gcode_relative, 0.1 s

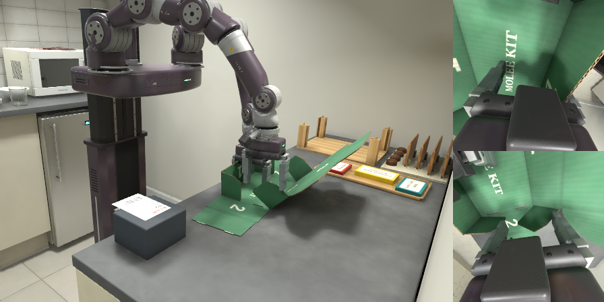R 560 -117 84, 6 1 -100, 100 2 6, 94. L 461 -3 14, 1 0 -100, -100 -3 -1, 93. Base. Camera 896 -900 443, -48 82 -31, 85 52 5

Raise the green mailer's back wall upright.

T1 G91 G1 X-9.0 Y-0.9 Z1.7 A0.0 B0.0 C0.0 S84.0
T2 G91 G1 X0.0 Y0.0 Z0.0 A0.0 B0.0 C0.0 S94.0
